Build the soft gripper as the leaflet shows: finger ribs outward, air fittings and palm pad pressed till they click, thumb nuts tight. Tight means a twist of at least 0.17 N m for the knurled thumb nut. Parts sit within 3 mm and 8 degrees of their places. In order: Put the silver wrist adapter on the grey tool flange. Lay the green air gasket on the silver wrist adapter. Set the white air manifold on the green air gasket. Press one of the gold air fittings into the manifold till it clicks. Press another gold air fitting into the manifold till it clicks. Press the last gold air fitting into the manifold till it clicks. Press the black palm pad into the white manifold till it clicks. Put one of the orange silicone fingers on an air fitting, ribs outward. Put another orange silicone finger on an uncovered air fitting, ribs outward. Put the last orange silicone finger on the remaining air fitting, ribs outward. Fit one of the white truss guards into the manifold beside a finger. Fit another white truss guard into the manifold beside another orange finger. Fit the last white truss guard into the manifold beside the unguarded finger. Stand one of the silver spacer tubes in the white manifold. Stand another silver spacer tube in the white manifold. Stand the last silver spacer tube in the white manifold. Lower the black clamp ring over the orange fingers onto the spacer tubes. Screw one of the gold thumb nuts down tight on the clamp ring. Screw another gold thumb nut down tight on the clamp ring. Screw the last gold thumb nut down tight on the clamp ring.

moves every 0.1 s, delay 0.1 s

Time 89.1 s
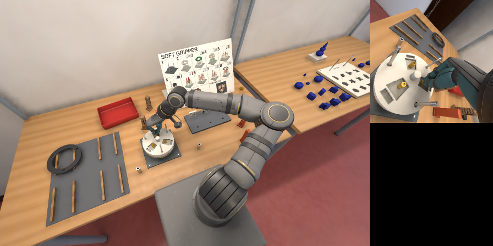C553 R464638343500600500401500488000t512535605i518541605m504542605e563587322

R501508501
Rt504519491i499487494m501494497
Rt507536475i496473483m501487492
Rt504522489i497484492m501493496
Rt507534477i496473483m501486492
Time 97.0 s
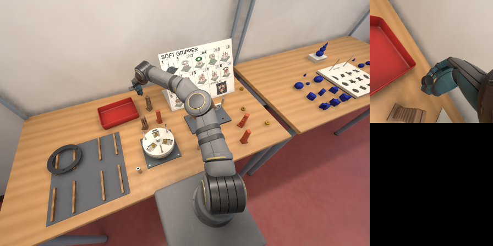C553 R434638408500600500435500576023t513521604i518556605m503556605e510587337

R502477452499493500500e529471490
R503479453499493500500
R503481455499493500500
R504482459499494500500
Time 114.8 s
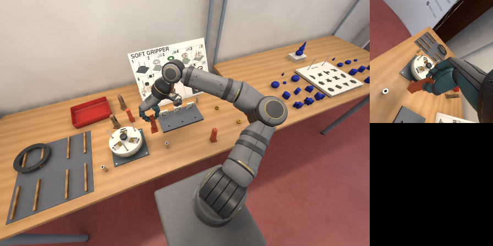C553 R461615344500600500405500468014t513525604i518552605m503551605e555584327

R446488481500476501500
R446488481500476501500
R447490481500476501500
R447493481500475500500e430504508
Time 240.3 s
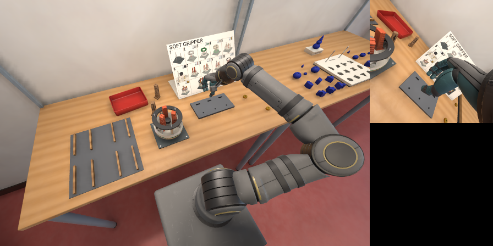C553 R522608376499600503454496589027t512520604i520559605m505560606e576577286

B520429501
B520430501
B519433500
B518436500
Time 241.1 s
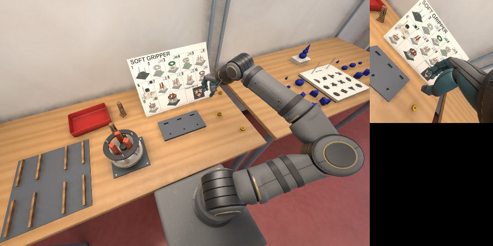C553 R521609376499600503454496589027t512520604i520559605m505560606e577577287

B508469500
B506477500
B504486500
hold
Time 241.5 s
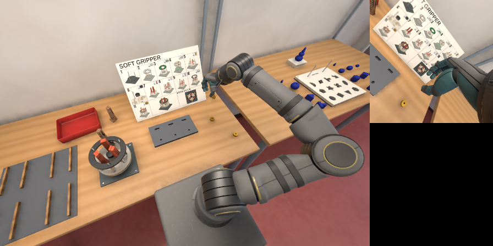C553 R521609376499600503454496589027t512520604i520559605m505560606e578577288

hold
hold
hold
hold
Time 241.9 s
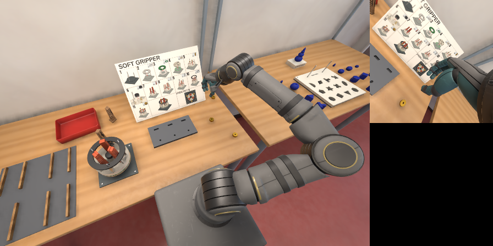C553 R522608376499600503454496589027t512520604i520559605m505560606e579577289

R507514501499496500500t500496500i500504500m500504499
R514529502499492499500t500495500i500505500
R523547503498488499500m500504500
R526556504498486499500
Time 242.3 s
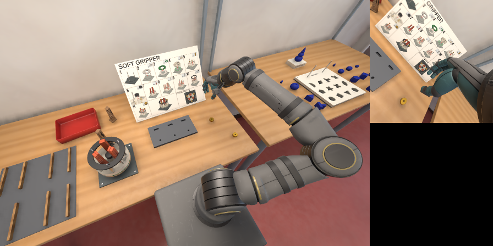C553 R524613377499600503450497586033t512517604i520563605m506563605e580579288

R522560504498488499500e511537501
R516560503498491499500e508532502
R509556501e506528501
R504551501
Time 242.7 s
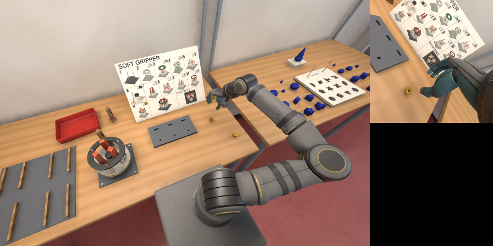C553 R531635377500600500439500579036t512515604i520564605m506564605e584592288

R502545500
R500538500500499500500
R500525500
R500513500
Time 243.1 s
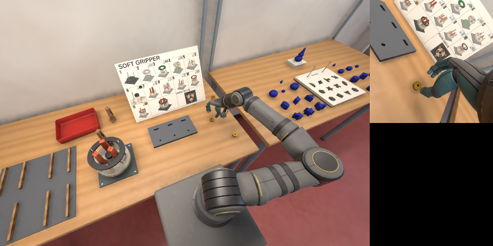C553 R532647377500600500438500578036t512515604i520564605m506564605e585596289

hold
hold
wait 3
R500511501
R500522501
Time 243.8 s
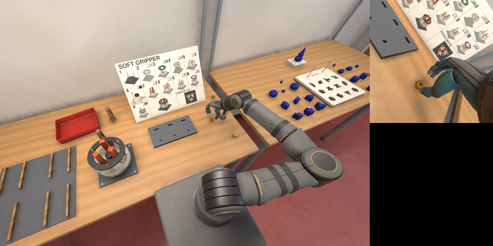C553 R532649377500600500438500578036t512515604i520564605m506564605e585598289

R500527501e501510501
R500524500e501509500
R500515500e500506501
R500508500e500505501
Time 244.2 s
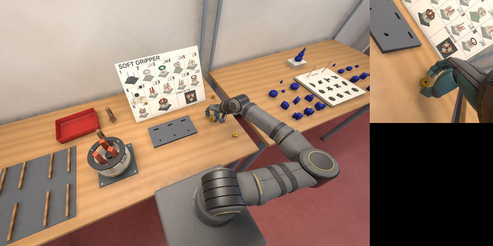C553 R532656377499600500438500578036t512515604i520564605m506564605e585600289

hold
hold
hold
hold
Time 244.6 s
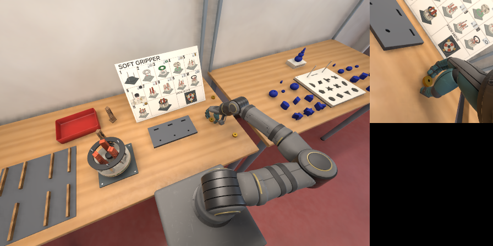C553 R532658377500600500438500578036t512515604i520564605m506564605e585601289

Rt500505500i500496500m500495500
hold
Rt500505500i500496500m500495500
Rt500504500i500496500m500495500
Rt500504500i500496500m500495500
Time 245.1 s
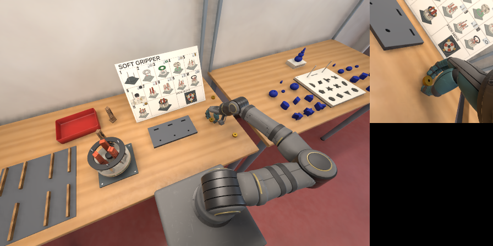C553 R532658377500600500438500578027t512520604i520560605m505559605e585602289

Rt500504500i500496500m500495500
Rt500504500i500496500m500494500
Rt500499500i500496500m500499500
Ri500496500
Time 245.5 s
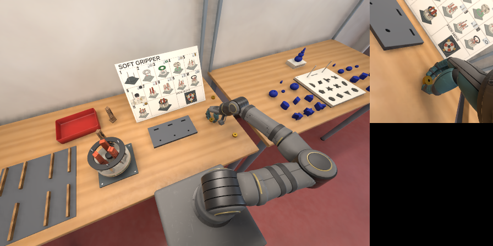C553 R532658377500600500438500578020t513522605i520556605m506555606e585602289

Rt500502500i500501500m500497499
Rt501509498i500499499m500495498
Rt501513497i499498499m500493498
Ri499496499
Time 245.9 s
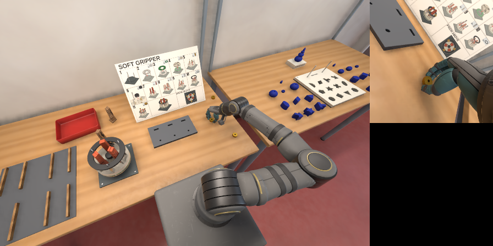C553 R532658377500600500438500578020t512522605i520555605m506554606e585602289

hold
hold
Rm499493497
hold
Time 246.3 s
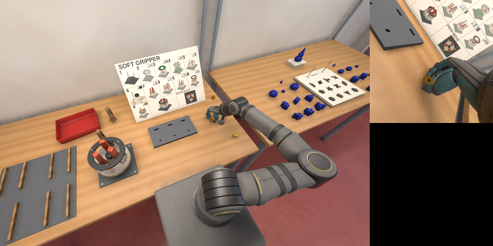C553 R532658377500600500438500578018t513523604i520555605m506554606e585602289

Rt501511497i500496499
R497493499
R493482497500499499500i499495499
R482472492500496499500
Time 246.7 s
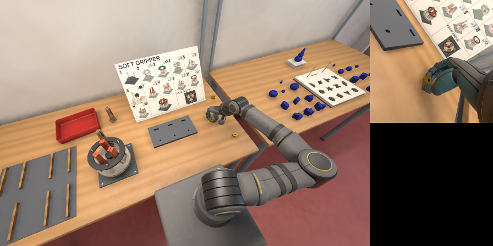C553 R532657377500600500438500578018t513523604i520554605m505553606e585601289

R468468485500492500500e498486502
R454469479500489500500e497487506
R444472474500487500500e496488510
R439475472500486500500t500513496m500493497e494487515
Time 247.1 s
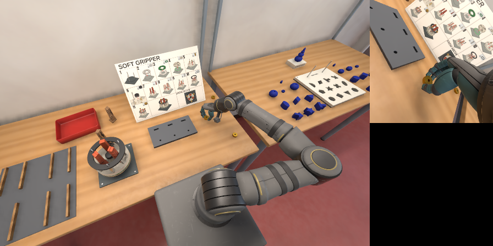C553 R522648372500600500431500573018t513523604i520554605m505553606e585597290

R437477470500485500500i500494498e492486519
R436478469500485500500m500492497e489487524
R436478469499484501500
R436478469499484501500
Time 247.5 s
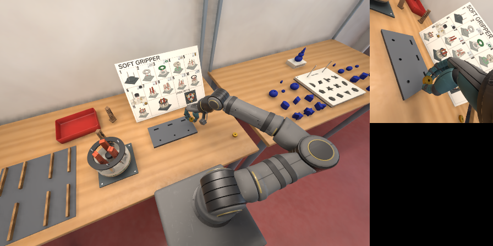C553 R502640363501600501420500561017t512523604i520554605m505553606e582592295

R436478470499484501500
R436478469500485500500e475484537
R435478469500485500500
R435478469500485501500
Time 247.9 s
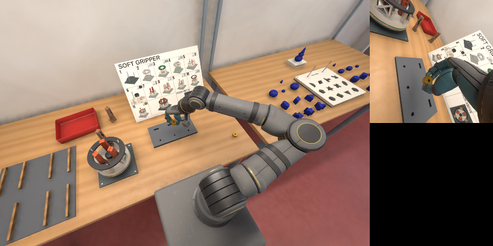C553 R481633353501600500411501546017t512523604i521554605m505553606e576586306

R436478469500484501500
R436478470500484501500e457485537
R436477469500484500500e452485535
R436478470500485500500e448486532
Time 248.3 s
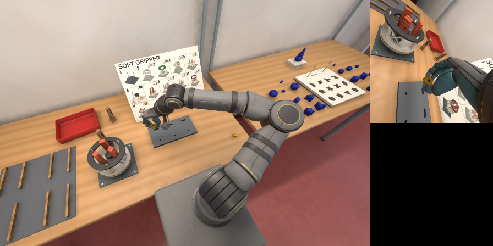C553 R460626343501600500405500530017t512523604i521554605m505553606e564581318

R437479470500485501500e445487528
R438482470500485501500e444489524
R440487471500486501500e443492520
R450498476500488501500
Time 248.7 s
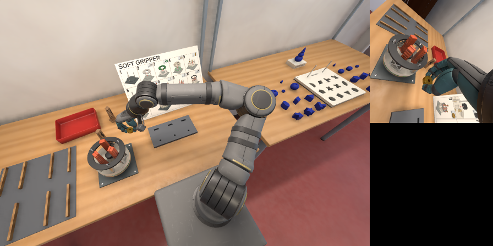C553 R440619333501600500401501513017t512523604i521554605m505553606e547576328

R467511484500492501500
R484517492
R494514497
hold
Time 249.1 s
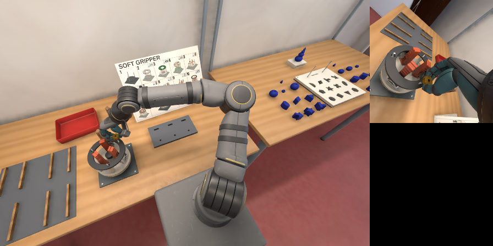C553 R429623328500600500400500504017t512523604i521554605m505553606e534576332

R500502500
hold
Rt502513497
hold
hold
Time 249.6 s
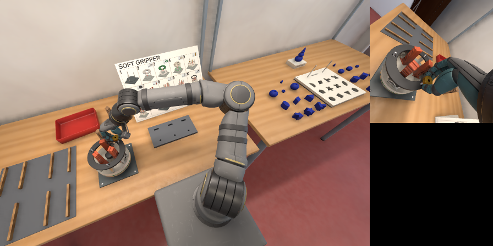C553 R429623328500600500400500504017t512523604i521554605m505553606e534576332

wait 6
R501499500
hold
hold
R501503501499500502500
R502505501499500504500
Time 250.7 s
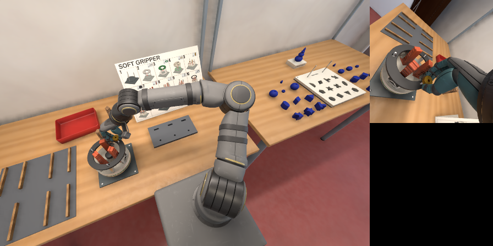C553 R429623328500600500400500504017t513523604i521554605m505553605e534576332

R502508501
R501507500
R500508500
R500507501499502501500
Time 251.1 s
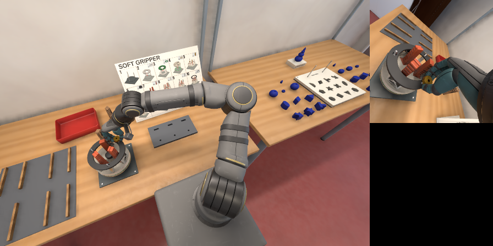C553 R429625328497600500400497504017t513523604i521554605m505553605e535577332

R501505501500513500500
R501502500500525500500e496470484
R501500500500535500500t501511497m500493497
R501500500500540500500
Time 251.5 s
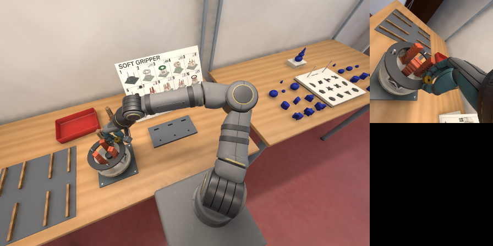C553 R429627328497600500402497520017t513524604i521554605m505553606e535570329

R501500500500541501500t501513496i498494498m500492497e479458471
R501500500500540501500
R501500500500529501500
hold
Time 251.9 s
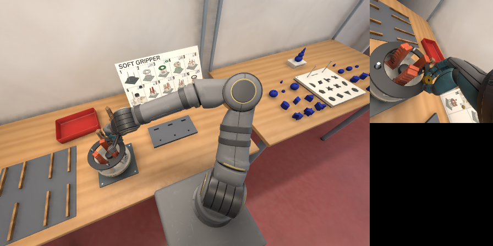C553 R429627328497600501417497556017t512524604i520554605m506554606e530560322

hold
hold
hold
hold
